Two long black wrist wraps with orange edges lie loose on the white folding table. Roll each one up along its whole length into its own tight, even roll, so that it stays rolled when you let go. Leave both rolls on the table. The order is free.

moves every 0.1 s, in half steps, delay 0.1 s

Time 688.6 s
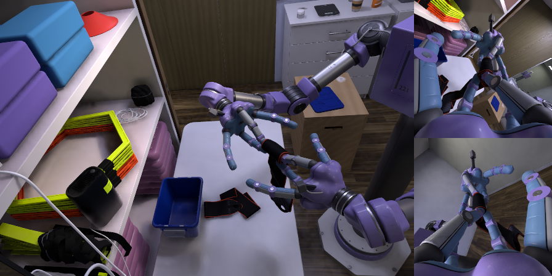C544 R520648399554513417499599515000t500492682i616500677m503511683r384500677 L531647382446514583487401508000t500505682i615500677m504486683r377500675

R500500500
hold
hold
hold
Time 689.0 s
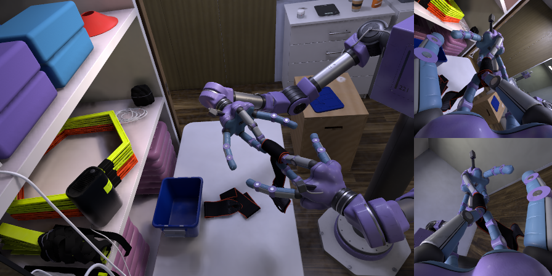C544 R520648399554513417499599515000t500492682i616500677m503511683r384500677 L531647382446514583487401508000t500505682i615500677m504486683r377500675

hold
hold
hold
hold
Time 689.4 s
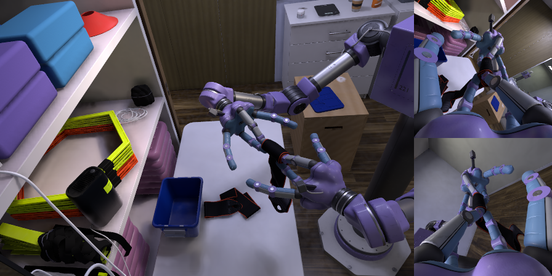C544 R520648399554513417499599515000t500492682i616500677m503511683r384500677 L531647382446514583487401508000t500505682i615500677m504486683r377500675

hold
hold
hold
hold
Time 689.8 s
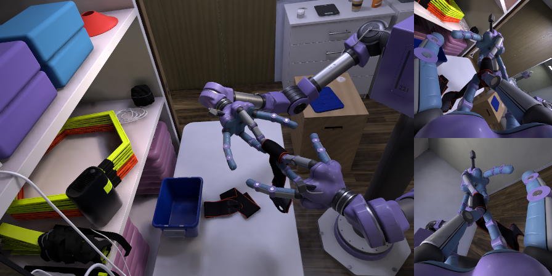C544 R520648399554513417499599515000t500492682i616500677m503511683r384500677 L531647382446514583487401508000t500505682i615500677m504486683r377500675

hold
hold
hold
hold
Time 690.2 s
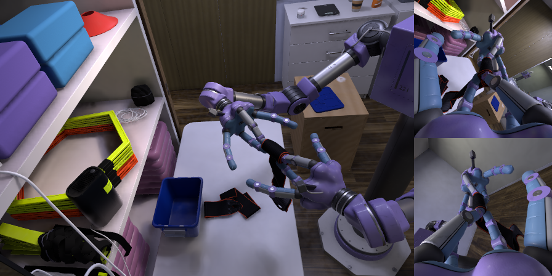C544 R520648399554513417499599515000t500492682i616500677m503511683r384500677 L531647382446514583487401508000t500505682i615500677m504486683r377500675

hold
hold
hold
hold
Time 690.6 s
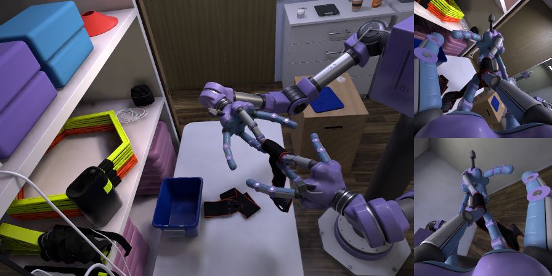C544 R520648399554513417499599515000t500492682i616500677m503511683r384500677 L531647382446514583487401508000t500505682i615500677m504486683r377500675

hold
hold
hold
hold
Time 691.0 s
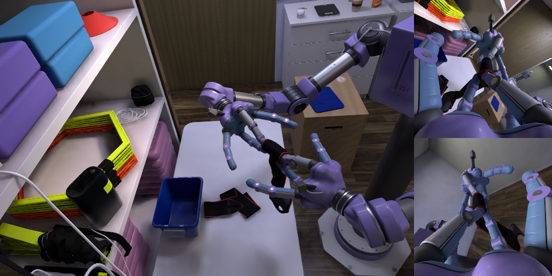C544 R520648399554513417499599515000t500492682i616500677m503511683r384500677 L531647382446514583487401508000t500505682i615500677m504486683r377500675

hold
hold
R500502500t500510494i503500498m497484491r497500498
R502502500t500496499i516500492m497496495r485500491
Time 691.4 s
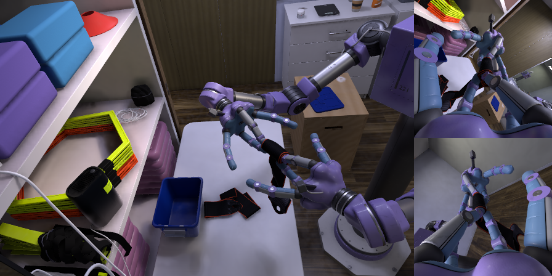C544 R520648399554513417499599515000t500492682i616500677m503511683r384500677 L531647382446514583487401508000t500505682i615500677m504486683r377500675

R502502498t500489499i524500485m497507496r479500488
R500502498498500502500t500487499i521500486m497514499r478500486
R500502494489498519500t500484500i515500489m498514497r482500487
R497500490475494538500t500490497i510500492m500508499
